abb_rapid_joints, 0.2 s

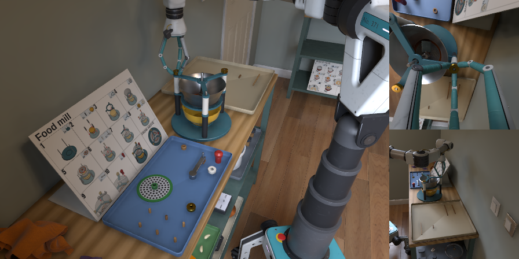R joints 84 69 -80 90 -92 94 -107, 509 -399 215, 0 0 -100, 61 -79 0, 21, tips 0 -17 199, 15 7 199, -15 10 199. Torso joints 459. Base. Camera 574 624 717, -11 -79 -61, -99 13 1
MoveAbsJ [83.7,69.2,-79.7,90.3,-92.5,94.0,-106.6], vmax, fine, tool0;
g_MoveTo 21.2;
Set_thumb [0.0,-16.7,199.0];
Set_index [15.2,7.5,198.8];
Set_middle [-14.6,9.5,199.2];
Set_torso [459.3];
Set_base [0.0,0.0,0.0];

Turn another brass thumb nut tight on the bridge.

MoveAbsJ [85.1,69.3,-81.3,90.3,-92.0,93.7,-64.6], vmax, fine, tool0;
g_MoveTo 6.5;
Set_thumb [0.0,-4.2,195.5];
Set_index [0.4,1.5,193.9];
Set_middle [0.2,-2.2,193.4];
Set_torso [457.8];
